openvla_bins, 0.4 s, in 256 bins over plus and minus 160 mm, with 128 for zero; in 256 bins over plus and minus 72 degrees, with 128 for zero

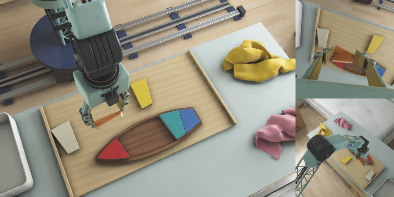R -133 45 951, -8 45 89, 83 -47 30, 96. Camera 1804, 4 -44 -89

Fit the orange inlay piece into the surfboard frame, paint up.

150 146 121 152 172 167 121
